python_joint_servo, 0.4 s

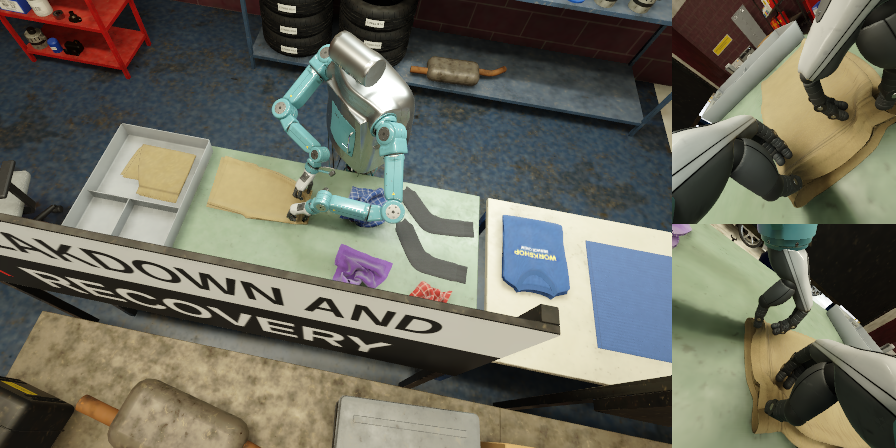R joints 67 -3 -94 96 23 -90 87, 397 121 29, -1 0 -100, 98 21 -1, 29, tips 16 24 124, 22 68 125, 4 68 125. L joints 41 55 -51 111 52 -54 11, 474 218 27, 0 0 -100, -80 59 0, 27, tips 15 -26 124, 21 -67 125, 4 -67 125. Torso joints 307. Base. Camera 825 987 1585, -27 -38 -89, -86 51 5
right.servo_j([1.165, -0.058, -1.636, 1.673, 0.400, -1.568, 1.522])
right.gripper.move(0.029)
right.move_thumb(0.016, 0.024, 0.124)
right.move_index(0.022, 0.068, 0.125)
right.move_middle(0.004, 0.068, 0.125)
left.servo_j([0.716, 0.956, -0.893, 1.940, 0.916, -0.941, 0.198])
left.gripper.move(0.027)
left.move_thumb(0.015, -0.026, 0.124)
left.move_index(0.021, -0.067, 0.125)
left.move_middle(0.004, -0.067, 0.125)
torso.move(0.307)
base.move(0.000, 0.000, 0.000)

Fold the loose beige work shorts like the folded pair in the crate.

right.servo_j([1.166, -0.006, -1.632, 1.733, 0.407, -1.500, 1.417])
right.gripper.move(0.042)
right.move_thumb(0.015, 0.018, 0.124)
right.move_index(0.021, 0.076, 0.125)
right.move_middle(0.004, 0.076, 0.125)
left.servo_j([0.710, 0.969, -0.889, 1.953, 0.920, -0.939, 0.201])
left.gripper.move(0.037)
left.move_thumb(0.015, -0.021, 0.124)
left.move_index(0.021, -0.072, 0.125)
left.move_middle(0.004, -0.072, 0.125)
